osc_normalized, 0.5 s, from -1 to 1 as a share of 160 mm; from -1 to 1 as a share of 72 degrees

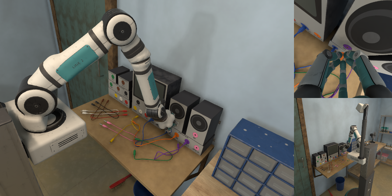R 629 -188 140, 67 3 -74, -19 -96 -21, 14, tips 0 -16 147, 15 -5 147, 10 13 147, -7 10 145, -16 -2 147. Base. Camera -96 -623 853, 63 55 -55, 69 -72 7

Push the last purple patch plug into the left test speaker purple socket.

[-0.066, -0.010, -0.006, -0.003, 0.004, -0.014, 0.74, 0.000, -0.013, 0.001, 0.008, -0.005, 0.001, 0.008, 0.014, 0.001, -0.008, 0.008, -0.003, -0.013, -0.016, 0.001, 0.000, 0.000, 0.000]
